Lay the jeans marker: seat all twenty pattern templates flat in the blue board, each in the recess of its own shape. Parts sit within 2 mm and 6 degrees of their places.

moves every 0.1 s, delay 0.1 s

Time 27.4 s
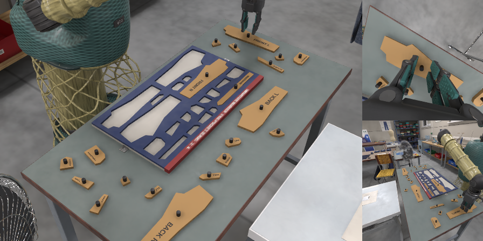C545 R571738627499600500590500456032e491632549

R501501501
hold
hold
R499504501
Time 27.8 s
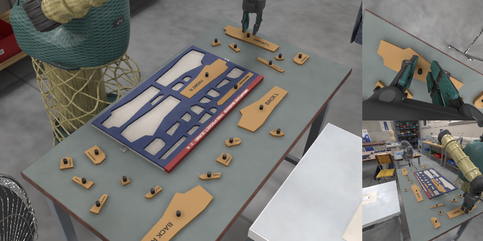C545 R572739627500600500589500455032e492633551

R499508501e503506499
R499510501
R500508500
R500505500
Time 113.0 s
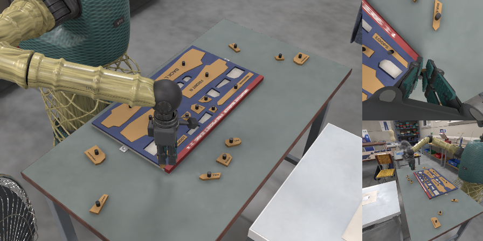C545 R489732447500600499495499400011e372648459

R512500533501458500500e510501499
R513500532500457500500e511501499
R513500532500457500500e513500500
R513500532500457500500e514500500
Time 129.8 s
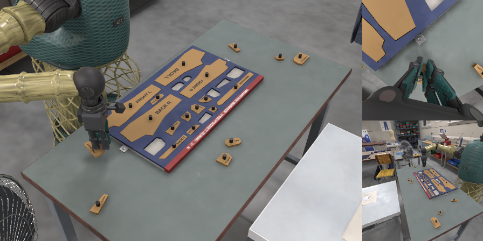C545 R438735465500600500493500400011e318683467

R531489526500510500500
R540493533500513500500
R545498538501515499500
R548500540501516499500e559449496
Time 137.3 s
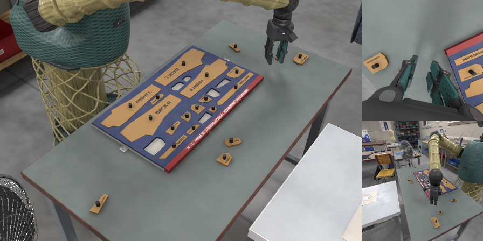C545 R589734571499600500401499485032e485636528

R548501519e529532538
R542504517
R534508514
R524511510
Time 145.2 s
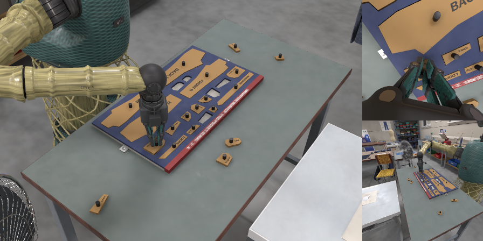C545 R478741473500600500599500515011e361665455

hold
hold
R500500500
hold
hold
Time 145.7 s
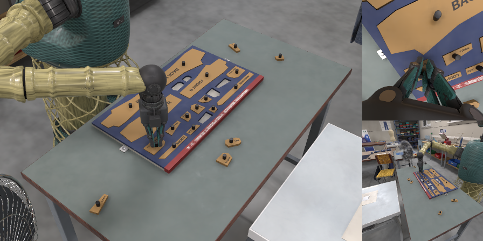C545 R478742473500600499599500515011e361665455

hold
R500500501500500500510
R500500501500500500509
hold
hold
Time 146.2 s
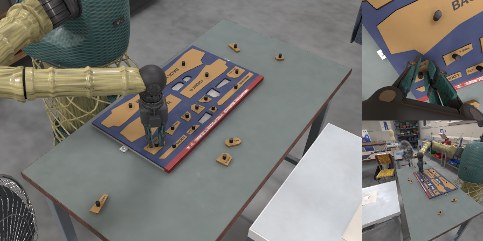C545 R478742473500600499599500515020e361665455

R501498500
R500495500
R500490501
R500483501
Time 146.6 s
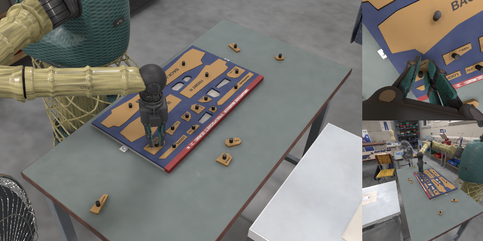C545 R478740473500600500599500515020e361665455

R499482499500500500512
R494490493
R488497484500498501500
R481500474500496501500
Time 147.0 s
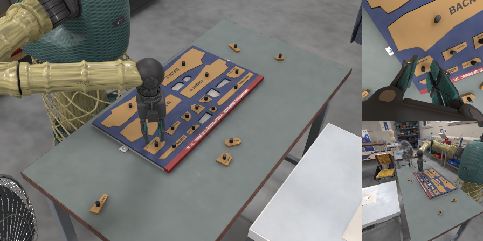C545 R476735471500600500599500515032e359664456

R475499466500495500500e471516503
R469499458500495500500e464519505
R465500453500494500500e466520506
R465500451500494500500
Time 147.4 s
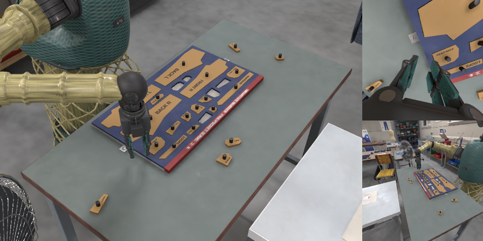C545 R464735455500600500597500523032e346670458

R464500451499494500500
R464500452499494501500
R466500454499494501500
R471502459499495501500
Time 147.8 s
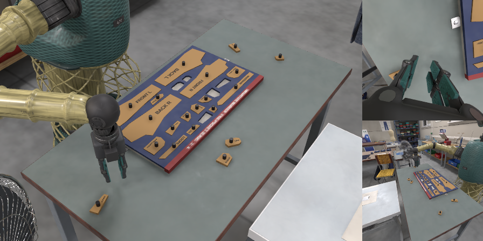C545 R449735434500600501595499532032e333677461

R476506467499496501500
R483510477499497500500
R490510486499498500500
R496505495
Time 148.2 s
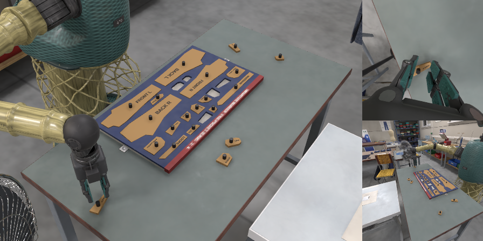C545 R439739421500600500593499537032e327681463

hold
R501499501
hold
R502501502
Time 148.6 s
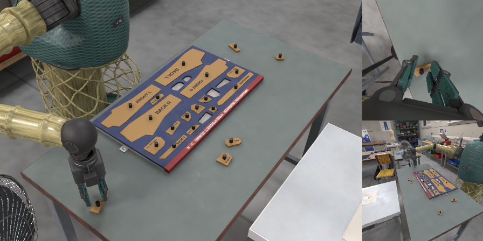C545 R438740419500600500593500537032e326681463

R501505502
R501508501
R500509501
R500508500
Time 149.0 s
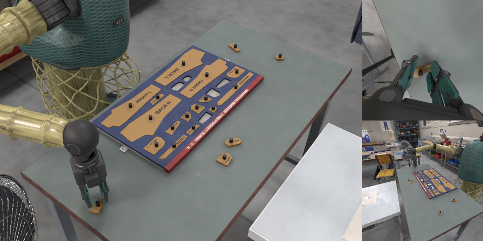C545 R439742420500600500593500537032e327681463

R500506500
R500503500
hold
R500499501500500500468
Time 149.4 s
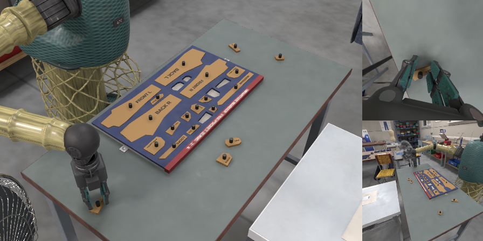C545 R439744420500600500593500537032e327682463

hold
hold
hold
hold
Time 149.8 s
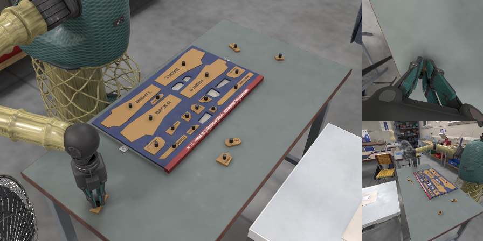C545 R438744420500600500593500537011e326682463

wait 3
R500499500
hold
hold
R501495501
R501489501
R500483501
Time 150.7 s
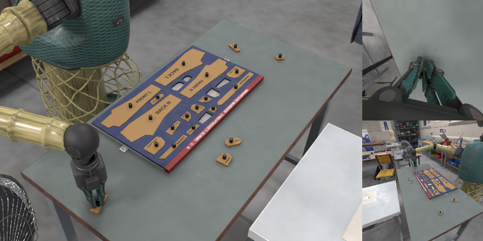C545 R439744420500600500593500537011e326682463

R501479502
R505480507500505501500
R511482513500510501500
R518486522500517500500e511495496
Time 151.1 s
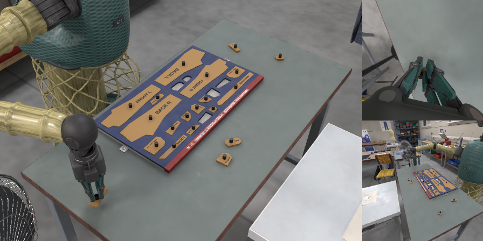C545 R439736421500600500594500534011e327680463

R525488532500525500500
R531494541500531500500
R537496546500536499500
R538499548500538499500
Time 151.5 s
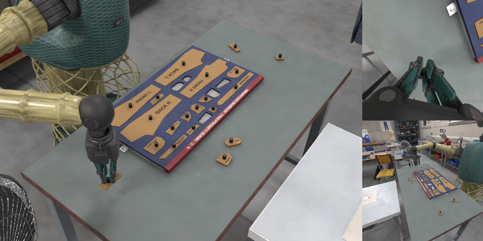C545 R450731433499600500600501500011e333676461

R539500549501538499500e532485492
R538501548501538500500
R537501546501538499500
R537500547501538499500
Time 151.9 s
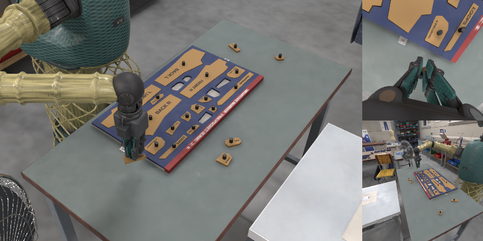C545 R466731454499600499584500446011e347668458

R538499548501538499500e542480497
R539499549500539499500e544481498
R538500548500539499500e547481500
R538500547501538499500
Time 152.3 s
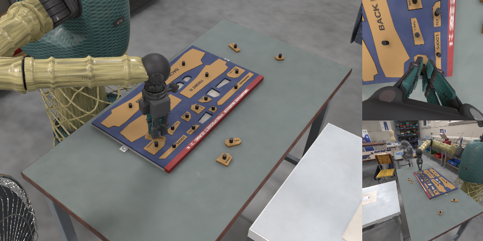C545 R483731475499600499540500409011e365659456

R538500547501538499500
R538500548501538499500e553478509
R538500548501538499500e554480511
R539500548501539499500e555480514
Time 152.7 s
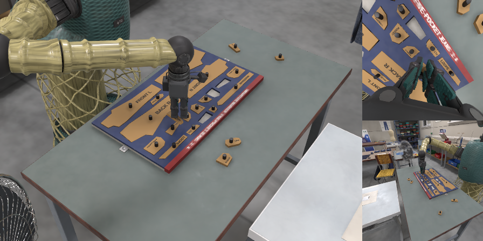C545 R499731495500600500484500401011e388649459

R539499547500538499500e554481517
R539500548500538500500e555481521
R539500547501539499500e553480524
R538499547501538499500e552481527
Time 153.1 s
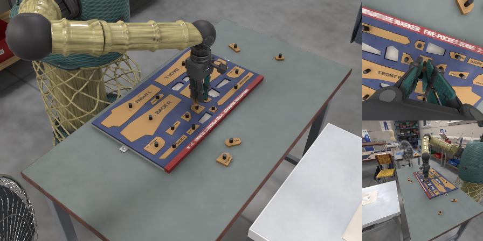C545 R516731516499600500433499426011e412640466

R537499547500537499500e551482530
R534502541500533499500e545486529
R529504534500529499500e538490526
R521509525501521499500
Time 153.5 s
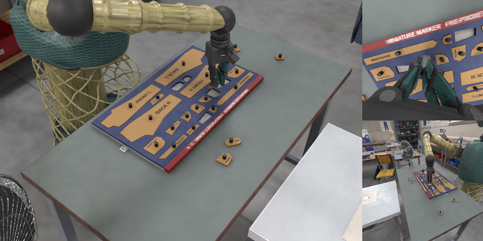C545 R532731535499600499404499472011e434632479

R514513517501514499500
R507513508500507499500
R502509502
R500505499
